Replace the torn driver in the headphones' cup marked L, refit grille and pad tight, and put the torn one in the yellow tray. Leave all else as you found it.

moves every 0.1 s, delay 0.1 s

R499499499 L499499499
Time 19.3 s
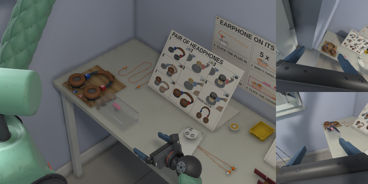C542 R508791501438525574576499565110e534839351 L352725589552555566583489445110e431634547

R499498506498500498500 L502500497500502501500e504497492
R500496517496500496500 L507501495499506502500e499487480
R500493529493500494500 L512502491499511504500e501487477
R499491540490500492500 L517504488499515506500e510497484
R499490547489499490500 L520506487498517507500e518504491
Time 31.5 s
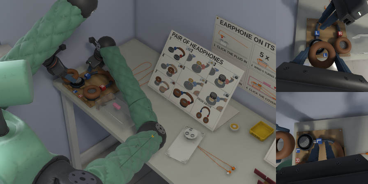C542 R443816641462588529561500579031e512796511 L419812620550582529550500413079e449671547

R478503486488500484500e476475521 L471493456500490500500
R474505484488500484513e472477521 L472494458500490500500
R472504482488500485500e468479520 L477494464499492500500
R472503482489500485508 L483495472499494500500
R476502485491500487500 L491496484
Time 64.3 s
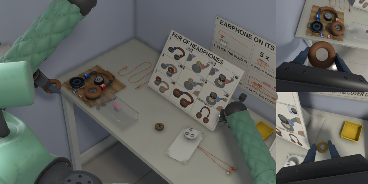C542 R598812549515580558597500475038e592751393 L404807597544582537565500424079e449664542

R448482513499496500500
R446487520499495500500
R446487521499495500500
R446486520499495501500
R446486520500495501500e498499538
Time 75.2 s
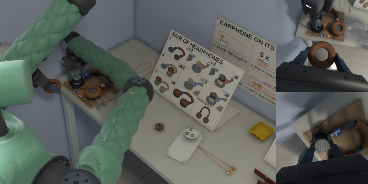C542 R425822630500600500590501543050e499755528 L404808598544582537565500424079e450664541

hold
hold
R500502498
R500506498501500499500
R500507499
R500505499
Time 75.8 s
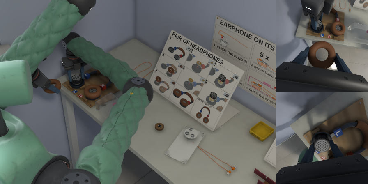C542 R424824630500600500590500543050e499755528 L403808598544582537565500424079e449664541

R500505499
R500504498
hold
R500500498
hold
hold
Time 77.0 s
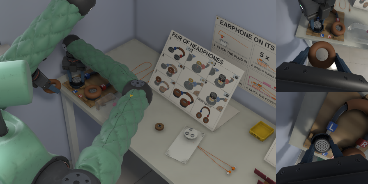C542 R425827631500600500600500492050e498758528 L403808598544582537565500424079e449664541

R500501498500557500500
R500501498500557500500e494509500
R500501498501557500500
R500501498501558500500
R500501498500558501500e495508500
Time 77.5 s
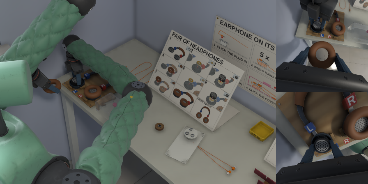C542 R425827630501600500536500407050e498760528 L403808598544582537565500424079e449664541

R500501499500558501500
R500501499501556500500
R500501499501557500500
R500501498501557500500e494510500
R500501498501556500500
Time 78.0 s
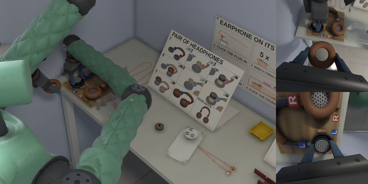C542 R425827630500600500437500422050e498763527 L403808598544582537565500424079e449664541

R500501498501557500500
R500501498501558500500e494511500
R500501498500558500500
R500501498500557500500e493509500
R500501498500557500500
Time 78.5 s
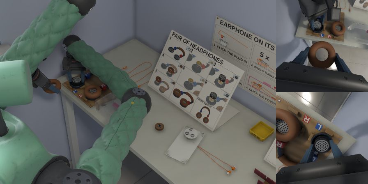C542 R425827630500600500400500504050e497767527 L403808598544582537565500424079e449664541

R500501499500557500500
R500501499500558500500e491513499
R500501498500557500500
R500501498500558500500e492512499
R500501498500557500500
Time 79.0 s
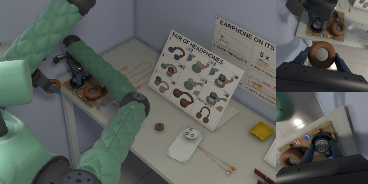C542 R425827631500600500461500592050e496772526 L403808598544582537565500424079e449664541

R500501498500558500500
R500501498500557500500e491513498
R500501498500553500510
R500501498500535500509
R500500498500514500500
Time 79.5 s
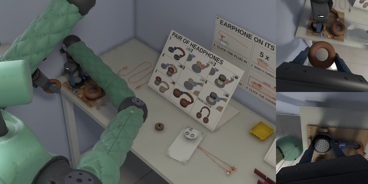C542 R424827630500600500555500583060e494777525 L403808598544582537565500424079e449664541

hold
R500498498501496500500
R500498498500477500500e498494502
R500498499500456500500
R501497500500445500500e498488504
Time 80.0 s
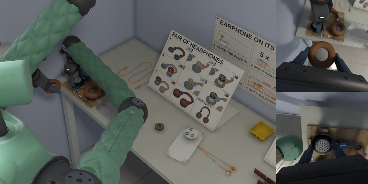C542 R424828630500600500549500587059e494778525 L403808598544582537565500424079e449664540

R500498499500445500500
R500498499500443500500e498489503
R500498498500444500500
R500497498500443500500
R500498498500444500500e497492503
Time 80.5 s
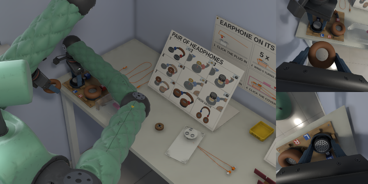C542 R424827630500600501442500582059e496771526 L403808598544582537565500424079e449664541

R500498499500443500500
R501498499500443500500
R500498498499443500500e495493503
R500497499500443500500
R500497499500445500500
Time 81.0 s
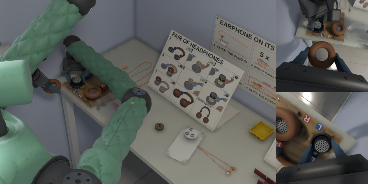C542 R425827630500600500400500491059e497767527 L403808598544582537565500424079e449664541

R500499498500444500500e494496503
R500498498500443500500
R500498499500443500500
R500498499500445500500e494497502
R500498499501443500500
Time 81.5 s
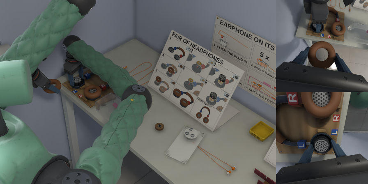C542 R424828630500600500456500410059e498764527 L403808598544582537565500424079e450664541

R500497498501444500500e496496502
R500499498500443499500
R501498499500444499500e493496503
R500498499500444500500
R500497499500444500500
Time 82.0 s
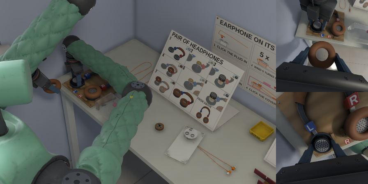C542 R425827631500600500555500417059e498760528 L403808598544582537565500424079e450664541

R500498498500444500500e494500502
R501498498500444500500
R501498498500443500500e495498502
R500498499500444500500
R499498499500447500500
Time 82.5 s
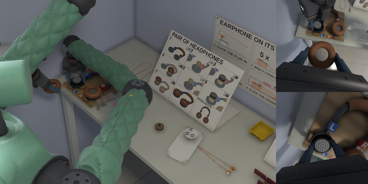C542 R425827630500600500600500504059e498758528 L403808598544582537565500424079e449664541

R500498499500466500500
R500498498500488500500
hold
R500498498500500500481
Re494502501
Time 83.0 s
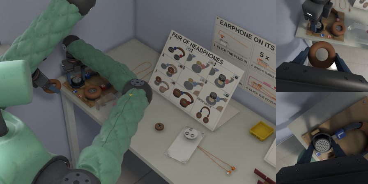C542 R424827630500600500590500543059e498757528 L403808598544582537565500424079e449664541

hold
hold
R500498499
hold
hold
R500498499501523500500
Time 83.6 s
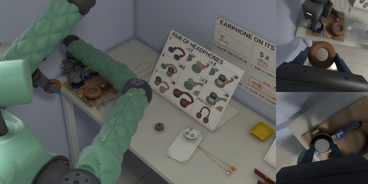C542 R424827630500600500590500543050e498757529 L403808598544582537565500424079e449664541

R500498498501546500500e495506501
R500498498500556500500
R500498499500556500500e494505500
R499498499501557500500
R499498499501556500500
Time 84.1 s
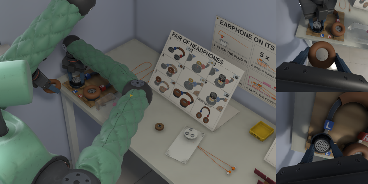C542 R424827631500600500593500462050e498758528 L403808598544582537565500424079e449664540

R500499498500557500500e493508501
R500498499500557500500
R500498499500557500500
R500498499500556500500e493508500
R500498499501556500500
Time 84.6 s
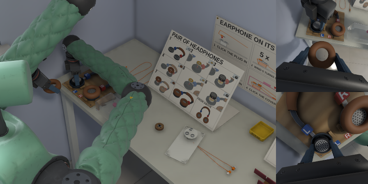C542 R424827631500600500515500401050e497761528 L403808598544582537565500424079e449664540

R500498499501557500500
R500498498500556500500e493509500
R500499498500557500500
R501498499501557500500e494508500
R501498499501557500500
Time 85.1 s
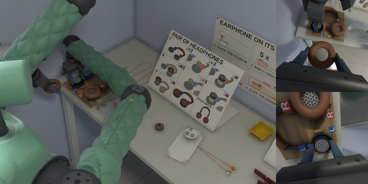C542 R424827631500600500429500429050e497764528 L403808598544582537565500424079e449664540

R501498499501557500500e494509500
R500499498500557500500
R500498498500557500500e493509500
R500498498500556500500
R501498499500557500500
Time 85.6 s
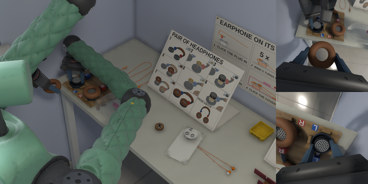C542 R424827631500600500403500525050e497768527 L403808598544582537565500424079e449664540

R501498499500556500500e492509500
R500499498500557500500
R500498498500557500500
R500498498500556500500e491511500
R500499498500557500500
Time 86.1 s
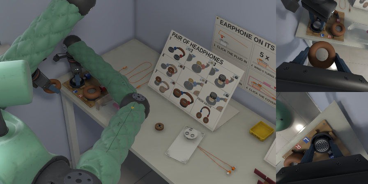C542 R425827631500600500481500598050e496773526 L403808598544582537565500424079e449664541

R500498498500557500500e491510499
R500498498500553500510
R500498498500534500509
R500499498500512500500
hold
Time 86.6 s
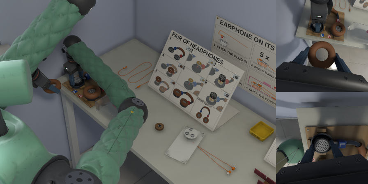C542 R425828630500600500559500581059e494778525 L403808598544582537565500424079e450664541

R500498499500496500500
R500498499500477500500
R500498498500456500500e498490504
R501498498500446500500
R500497499500443500500
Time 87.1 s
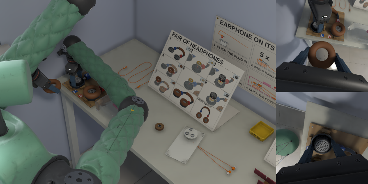C542 R425828630500600500521500598059e495776525 L403808598544582537565500424079e450664541

R500498499500443500500e497489504
R500498499500444500500
R500498498500444500500
R500498498500444500500e496494503
R500497499500443500500
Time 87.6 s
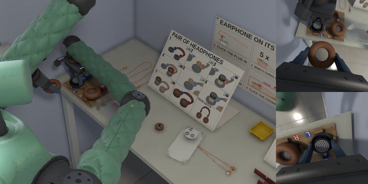C542 R424828630500600500426500568059e496770526 L403808598544582537565500424079e449664541

R500498499500444500500e496491503
R500498498500443500500
R501498498500443500500
R500498498500444500500e496495502
R500498499500443500500
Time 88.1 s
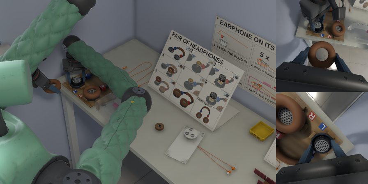C542 R424828630500600500404500472059e498766527 L403808598544582537565500424079e449664541

R500498499500443500500
R500498499500444500500e494496503
R501498499500443500500
R501498499500443500500
R500499498500443500500e494498502
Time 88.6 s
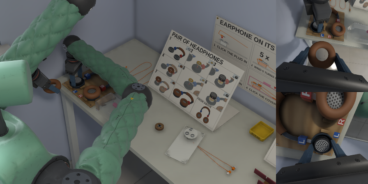C542 R425828631500600500476500403059e498762528 L403808598544582537565500424079e449664541

R500498498500444500500
R500497498500443500500
R500498498500444500500e494499502
R500498499501443500500
R500498499501443500500e495498502
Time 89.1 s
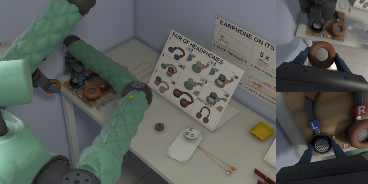C542 R425828630500600500571500430059e498760528 L403808598544582537565500424079e450664541

R500498499500444500500
R500497499500444500500
R500498498500444500500e494499502
R500499498500447500500
R500498499500466500500
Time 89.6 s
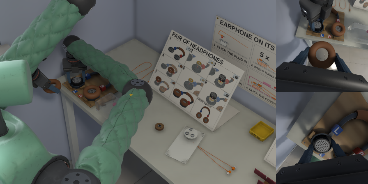C542 R425828630500600500597500524059e498757528 L403808598544582537565500424079e449664541

hold
hold
R501498498501500500487
hold
hold
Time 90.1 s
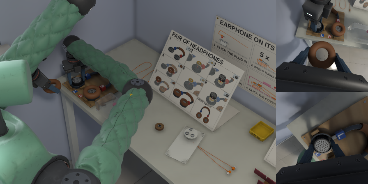C542 R424828630500600500590500543055e498757528 L403808598544582537565500424079e449664541

R500498499
hold
R500498499500500500495
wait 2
R500498498500523500500
R500498498500546500500e494504501
R499498498500555500500
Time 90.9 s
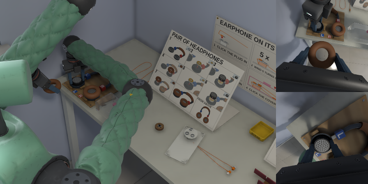C542 R425828631500600500591500541050e498757528 L403808598544582537565500424079e449664541

R499498499500556500500
R500498499500555500500e493509500
R500498498500553500500
R499498498500544500500e494505500
R499498498500534500500
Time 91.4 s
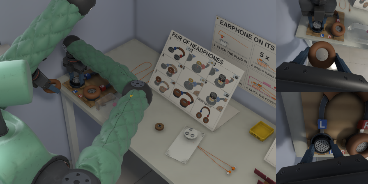C542 R425828631500600500578500437050e498759528 L403808598544582537565500424079e449664541

R499498499500526500500
R499498499500521501500
R499498498500513501500
hold
hold
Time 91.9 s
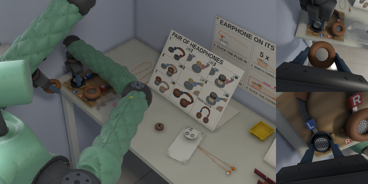C542 R424828631500600500544500410050e498760528 L403808598544582537565500424079e449664541

hold
hold
R500498498500501500516
hold
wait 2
R501492499
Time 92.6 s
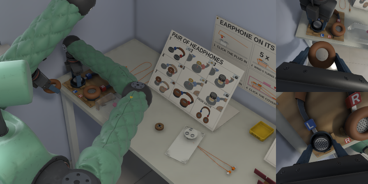C542 R424828631500600500543500410066e498760528 L403808598544582537565500424079e449664540

R501480499
R506470495502499498500
R516468487504497495500e520479496
R529471480506494493500
R538474474507492490500
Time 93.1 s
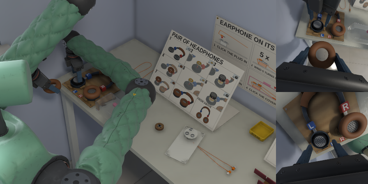C542 R427818628503600503545501411066e503754527 L403808598544582537564500424079e449664540

R543477471508491489500 L504499503
R543478470508491488500e543478480 L508501512501502500500
R544479470508491488500e541476479 L515503522501504500500
R544480470508491488500e541474476 L521505531500506500500e502508508
R544483470509490488500 L525506536500507500500
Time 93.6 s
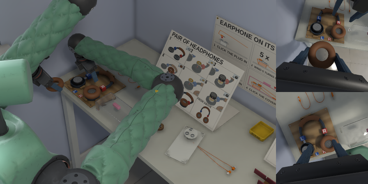C542 R448806614521596519559503419066e527740517 L407809603545582536562500422079e450665542

R544483470509490488500 L526504538501508500500
R546486468508491488500 L526505538501508500500
R545491468507492489500 L525506536501507500500
R544496469506494492500e534490468 L521509532500506500500
R543499468503497496500 L516513524500504500500
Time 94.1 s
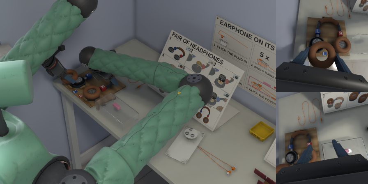C542 R472800598536585538572501431066e549728500 L421813623549582529551500414079e449671547

R543505467501499498497 L511516516
R543509467 L508518511
R542512468 L506513507
R542514469 L502506502
R541516470e527509461 L500500500
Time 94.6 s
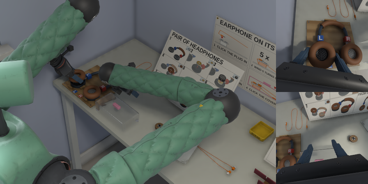C542 R495803582538582542574500433063e567727480 L427822632550582527548500412079e450679553

R541517469e526509459
R540516470500500500497e524510459 Le499504505
R540516470e521511460
R536515474500500499500
R529513478
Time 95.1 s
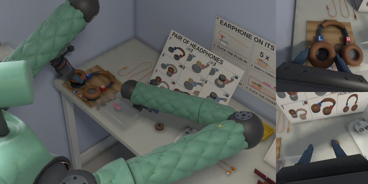C542 R517812566538582542574501433060e581731457 L427822632550582528548500412079e449679554

R518507486
hold
R500499499500500500500
hold
hold
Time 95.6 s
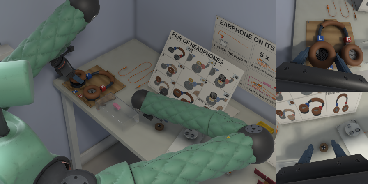C542 R525816559538582543574500433060e585733447 L427822632550582528548500412079e449679554

hold
hold
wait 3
R498499500 L498499500
R497499501 L497499500
hold
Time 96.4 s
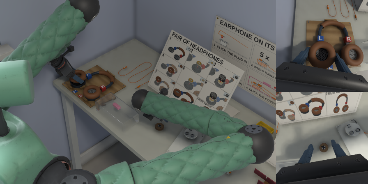C542 R525816560538582542574500433060e585733447 L427822632550582528548500412079e450679554

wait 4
L499499500
hold
hold
L499504499
L499508499
L499509500
